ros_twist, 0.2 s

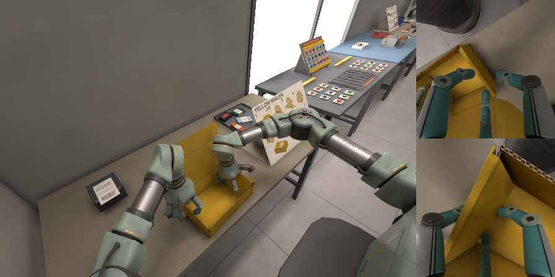R 544 -100 33, -7 -16 -99, -3 99 -16, 64, tips 0 -42 147, 29 17 147, -38 22 146. L 533 142 129, -5 -5 -100, -1 100 -5, 45, tips 0 31 147, 27 -15 147, -26 -15 146. Base. Camera 215 281 703, 60 -49 -64, -67 -74 -6

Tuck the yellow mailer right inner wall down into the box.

right_twist: {linear: {x: -0.001, y: -0.001, z: -0.006}, angular: {x: -0.30, y: -0.04, z: 0.02}}
right_gripper: {position: 0.060}
right_thumb: {thumb_x: 0.000, thumb_y: -0.022, thumb_z: 0.003}
right_index: {index_x: -0.021, index_y: -0.012, index_z: 0.001}
right_middle: {middle_x: 0.020, middle_y: -0.010, middle_z: 0.005}
left_twist: {linear: {x: 0.000, y: 0.000, z: 0.000}, angular: {x: 0.00, y: 0.00, z: 0.00}}
left_gripper: {position: 0.045}
left_thumb: {thumb_x: 0.000, thumb_y: 0.000, thumb_z: 0.000}
left_index: {index_x: 0.000, index_y: 0.000, index_z: 0.000}
left_middle: {middle_x: 0.000, middle_y: 0.000, middle_z: 0.000}
cmd_vel: {linear: {x: 0.000, y: 0.000}, angular: {z: 0.00}}
